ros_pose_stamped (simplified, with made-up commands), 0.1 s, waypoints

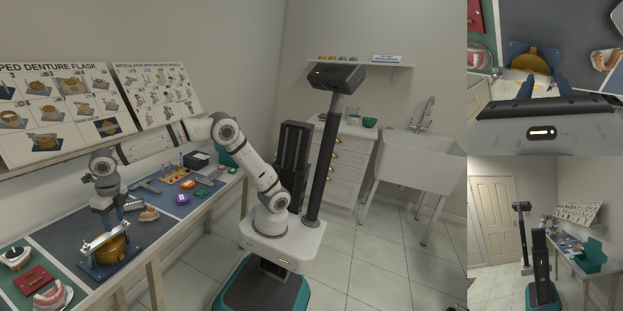R 546 -373 117, 1 -3 -100, -96 -27 0, 45. Base. Camera 873 263 645, -79 -46 -40, -52 85 4
pose: {position: {x: 0.5462, y: -0.3727, z: 0.1169}, orientation: {x: 0.798, y: -0.602, z: 0.013, w: 0.007}}
gripper: {position: 0.0454}
base: {forward: 0.0000, left: 0.0000, turn_left: 0.000}

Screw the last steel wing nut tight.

pose: {position: {x: 0.5279, y: -0.3596, z: 0.1160}, orientation: {x: 0.798, y: -0.602, z: 0.001, w: 0.002}}
gripper: {position: 0.0523}
